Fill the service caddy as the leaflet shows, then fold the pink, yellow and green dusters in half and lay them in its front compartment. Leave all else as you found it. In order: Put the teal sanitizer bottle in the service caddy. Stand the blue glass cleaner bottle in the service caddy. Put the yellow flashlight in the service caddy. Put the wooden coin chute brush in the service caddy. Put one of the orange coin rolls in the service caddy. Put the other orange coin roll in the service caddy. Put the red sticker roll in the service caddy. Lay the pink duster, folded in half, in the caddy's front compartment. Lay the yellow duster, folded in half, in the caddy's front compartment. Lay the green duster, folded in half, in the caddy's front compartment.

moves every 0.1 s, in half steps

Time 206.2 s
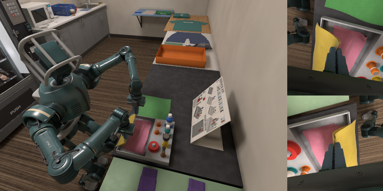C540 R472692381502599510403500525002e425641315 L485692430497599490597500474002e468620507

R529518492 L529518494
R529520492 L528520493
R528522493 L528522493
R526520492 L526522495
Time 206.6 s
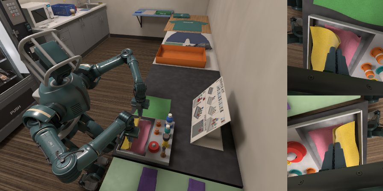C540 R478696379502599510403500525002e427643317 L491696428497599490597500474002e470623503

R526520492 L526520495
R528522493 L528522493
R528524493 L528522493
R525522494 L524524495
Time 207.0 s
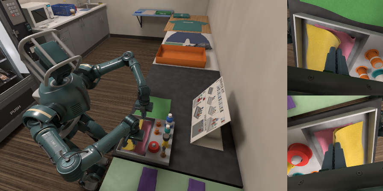C540 R484701378502599510403500525002e429645319 L497701427497599490597500474002e472627500

R522524494 L522524494
R522526494 L522526494
R520528493 L521526496
R519528494501502498500 L518528496
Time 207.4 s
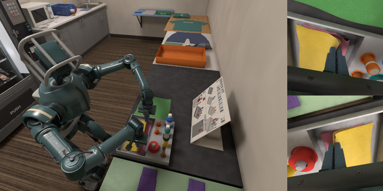C540 R489707377502599510403500525002e431648321 L502706425497599490597500474002e473631497

R515524496 L515524496
R511520496 L511522498
R507516498 L508516499
R506512499e504498505 L506512499e502500491
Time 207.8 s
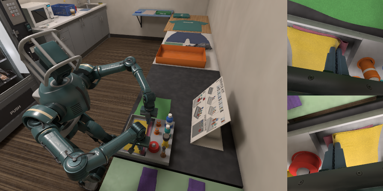C540 R491711376503599511403500526002e432651322 L504711425497599489597500474002e474634495

hold
hold
hold
R501500498500500500510 L503500500500500500510
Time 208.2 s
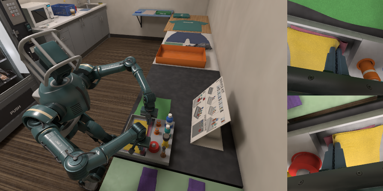C540 R492712376503599510403500526002e432650322 L505712424497599490597500474002e474633494

R504500498500500500519 L504500501500500500519
R504500498 L504500498
R503500500 L504500498
R503498500 L503498500
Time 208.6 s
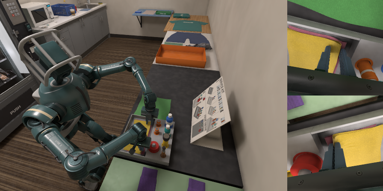C540 R493712375503599510403500526003e432650323 L506712424497599490597500474021e475634494

R503496500 L503496500
R504490501 L503490500
R504484501 L503484500
R503478500 L503478500
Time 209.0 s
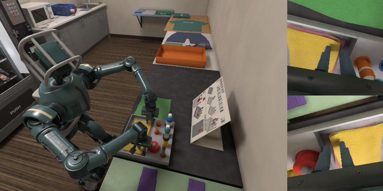C540 R493710375503599510403500526021e433649323 L506710424497599490597500474021e474633494

R500474500 L501474498
R497472500 L498472499
R494470501500500500508 L494470501500500500508
R488464503 L486464505
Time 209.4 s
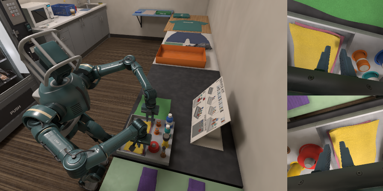C540 R493705375503599510403500526021e432647323 L506705424497599490597500474022e474630495

R478458506500500500518 L478458506500500500515
R470458507 L470458507
R466462509500500500508 L467462508502500501508
R470470510 L471470506
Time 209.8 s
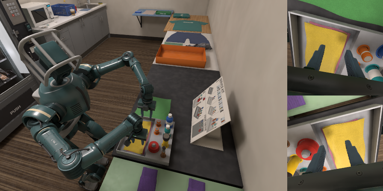C540 R487695377503599510403500526046e430642320 L500695426497599490597500474046e471625499

R480480507 L479480504
R490490503 L490490503
hold
hold
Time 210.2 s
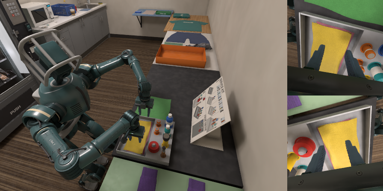C540 R484692378503599510403500526046e429641319 L497692426497599490597500474046e471623500

hold
B500502500
B500506500
B500513500
L499500502 B500519500
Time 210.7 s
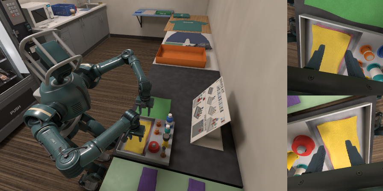C540 R485692380503599511403500526046e429641322 L498692429497599490597500474046e471623503

B500525500
B500529500
B500532500
B500533500
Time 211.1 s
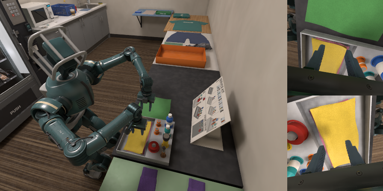C540 R488692393503599511403500526046e432641334 L500692441497599490597500474046e474623515

B500534500
B500533500
B500530500
B500525500
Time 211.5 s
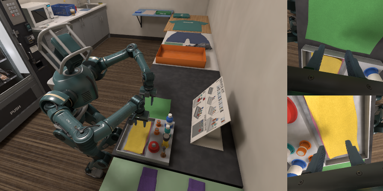C540 R491692407503599510403500526046e436641348 L504692455497599490597500474046e477623529

B500520500
B500515500
B500509500
hold
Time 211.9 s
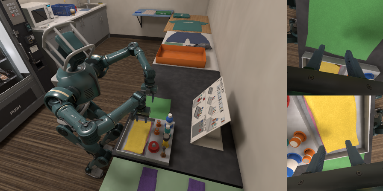C540 R493692414503599510403500526046e437641355 L505692462497599490597500474046e479623536

hold
R502502507 L502500507 B500500500
R507502518 L507502518
R511502528 L512504527
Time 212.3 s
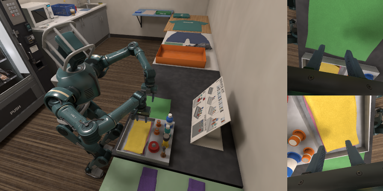C540 R493692415503599510403500526046e439641356 L506692464497599490597500474046e479624537

R513504532 L516504532
R516506539 L517504540500502500500
R518506549500502500500 L520506547
R520504553 L520506550
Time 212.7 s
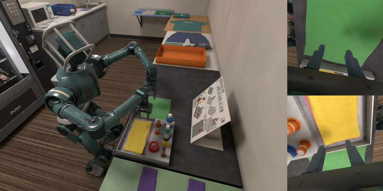C540 R497693424503599510404500527046e444642363 L510693472497599490596500474046e477625544

R520506550 L523506550
R520506550 L523506550500502500500
R520506550 L523506550
R519506552500502500500 L522506551e488502526
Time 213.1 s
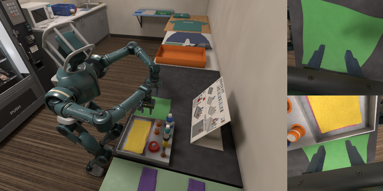C540 R502695435503599510404500527046e450642373 L515695483497599490596500473046e475628551

R520506550 L521506548
R519512544 L521512546
R517522540 L519522542501502498500
R514536528 L514536525
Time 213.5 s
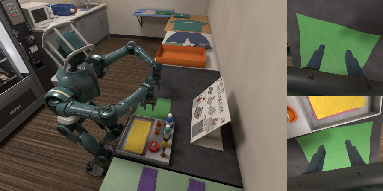C540 R506698445503599510404500528046e454644383 L520698493497599490596500472046e473630555

R509546512 L508546509500500500500
R506546502 L506546502
R504538498 L504538501
R503528500 L503528500
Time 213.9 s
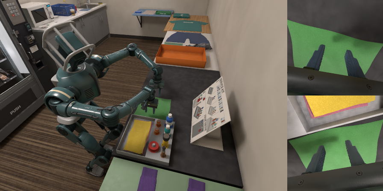C540 R507707447503599510404500528046e455648385 L521707495497599490596500472046e475634555

R501520498 L501520498
R500510500 L501510498
hold
R500500500
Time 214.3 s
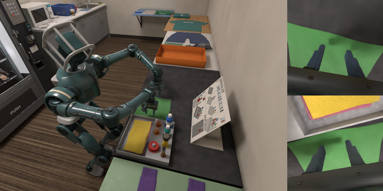C540 R507710447503599510404500528046e455650385 L522710494497599490596500472046e475635554

hold
R500502500 L500500500
R502510501 L500508500
R502520501 L502514501498500499500
R500522500 L502518501
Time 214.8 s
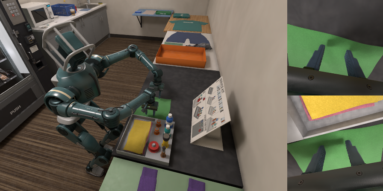C540 R508713447503599510404500528046e455651385 L522712495498599490596500472046e475636555

R500518500498502499500 L500518500
R500516500 L500516500
R500514500 L500514500
R501512498 L500512500
